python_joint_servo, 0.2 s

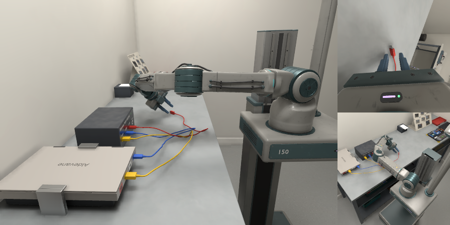R joints 78 85 -77 71 34 81 6, -265 -460 38, -40 60 -70, -39 58 72, 29. Torso joints 532. Base. Camera 841 -433 398, -94 -2 -33, -1 100 -3
arm.servo_j([1.370, 1.478, -1.350, 1.243, 0.597, 1.418, 0.104])
arm.gripper.move(0.029)
torso.move(0.532)
base.move(0.000, 0.000, 0.000)

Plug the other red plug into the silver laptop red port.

arm.servo_j([1.383, 1.342, -1.305, 1.375, 0.715, 1.318, -0.013])
torso.move(0.534)
